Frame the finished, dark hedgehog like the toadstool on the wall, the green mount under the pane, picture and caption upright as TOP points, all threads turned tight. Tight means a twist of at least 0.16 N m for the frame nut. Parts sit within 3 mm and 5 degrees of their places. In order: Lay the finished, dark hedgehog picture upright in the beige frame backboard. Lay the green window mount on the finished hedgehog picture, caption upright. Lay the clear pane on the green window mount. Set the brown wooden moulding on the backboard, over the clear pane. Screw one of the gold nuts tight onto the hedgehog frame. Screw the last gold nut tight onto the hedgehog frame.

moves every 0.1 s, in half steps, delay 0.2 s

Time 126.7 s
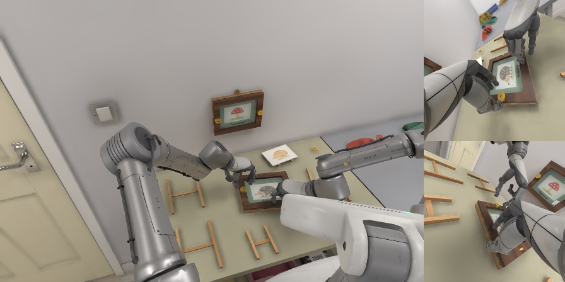C540 R557715410484598512421480557020t514526634i517576636m507547580r489543572e657622388 L523707429502600501414503449037t514476635i526422635m507423635r489457571e451605367

R499454494i499503500
R497472495i499505500
R498486499i499505500
hold
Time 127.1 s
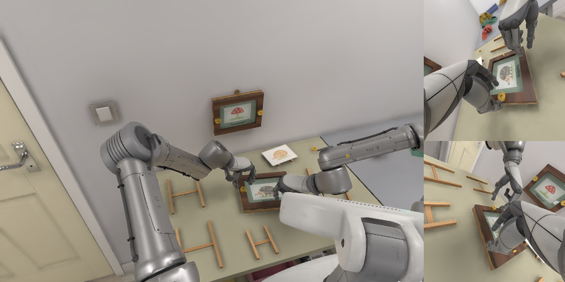C540 R557708409486598511420482558017t514526634i517571635m507547580r489543572e657615386 L523707429502600501414503449037t514476635i526422635m507423635r489457571e451605367

hold
hold
hold
hold
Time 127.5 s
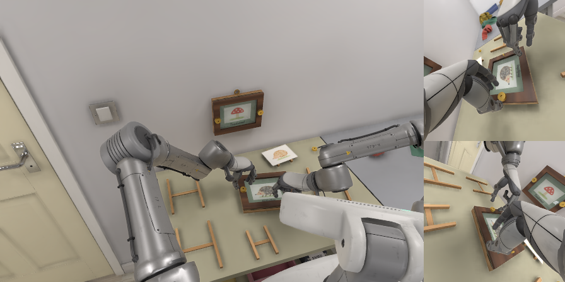C540 R557706409486598510420483558019t514526634i516575635m507547580r489543572e657613386 L523707429502600501414503449037t514476635i526422635m507423635r489457571e451605367

R497500497
hold
R497500497
hold
hold
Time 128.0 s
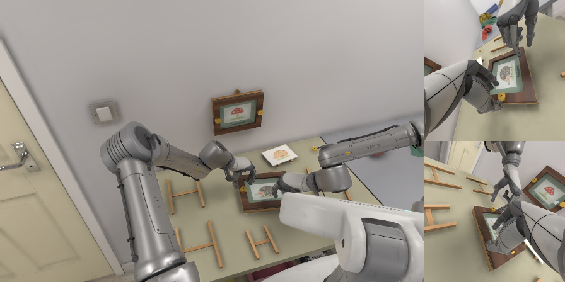C540 R557707409486598510420483558019t514526634i516575635m507547580r489543572e657613386 L523707429502600501414503449037t514476635i526422635m507423635r489457571e451605367

hold
B500497500
B500488500
B500476499
B500463499
R508500500 B500453499
